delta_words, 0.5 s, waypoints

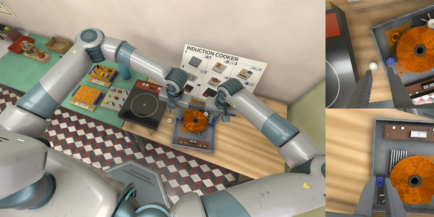R 225 750 342, 0 100 0, -96 0 28, 19. L 30 725 372, 0 100 0, 93 0 -37, 33. Base. Camera 828, -3 87 48, 100 3 0

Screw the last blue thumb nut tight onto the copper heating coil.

R left 1 down 3 tipaway 0 close 9 L left 20 up 9 ccw 45 B500500500
